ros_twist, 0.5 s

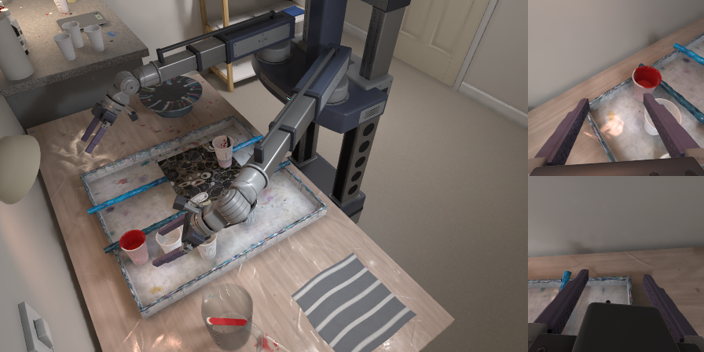R 848 -94 177, 76 7 -64, -5 -98 -18, 80. L 804 416 184, 68 -41 -61, -52 -86 0, 80. Camera 870 976 957, -39 -58 -72, -83 56 0

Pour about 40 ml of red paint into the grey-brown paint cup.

right_twist: {linear: {x: 0.000, y: 0.000, z: 0.000}, angular: {x: 0.00, y: 0.00, z: 0.00}}
right_gripper: {position: 0.080}
left_twist: {linear: {x: 0.051, y: -0.170, z: -0.002}, angular: {x: 0.01, y: 0.01, z: -0.25}}
left_gripper: {position: 0.080}
